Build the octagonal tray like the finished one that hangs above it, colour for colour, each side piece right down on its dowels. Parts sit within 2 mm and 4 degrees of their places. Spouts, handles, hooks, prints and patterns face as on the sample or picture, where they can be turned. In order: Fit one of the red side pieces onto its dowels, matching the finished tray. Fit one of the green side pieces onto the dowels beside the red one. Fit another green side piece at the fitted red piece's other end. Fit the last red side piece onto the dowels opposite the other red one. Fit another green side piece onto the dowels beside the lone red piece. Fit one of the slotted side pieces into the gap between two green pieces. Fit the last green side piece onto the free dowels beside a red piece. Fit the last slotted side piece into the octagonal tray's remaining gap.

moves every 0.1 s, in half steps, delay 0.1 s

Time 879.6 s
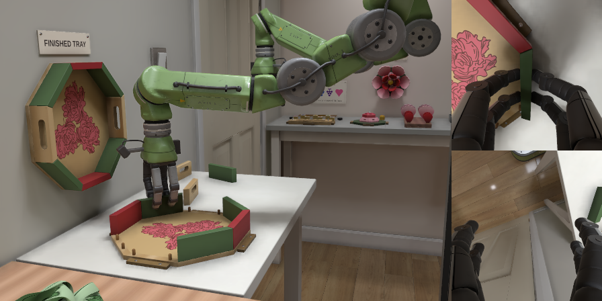C511 R528537620500600500436500424126t518426647i518574647m482574647r482426647e594501590 L459578496501600500458500591009t519511645i518486646m482487646r482512646e536513490

L504502500t500501500i500499500m500499500r500501500
L504500500t500502499i500499499m500499499r500501499
L504492500t500506500i500495500m500495500r500506500
L502480500t500513501i500489500m500489500r500513500
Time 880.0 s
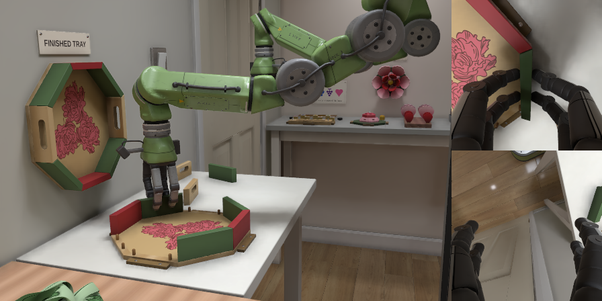C511 R528537620500600500436500424126t518426647i518574647m482574647r482426647e594501590 L459577496501600501458500591019t519517645i518482646m482483646r482516646e536513490

L502462502t500510502i500491501m500490501
L502450506t500506501m500494501r500507501
L505456522500496500500
L503470542502490502500
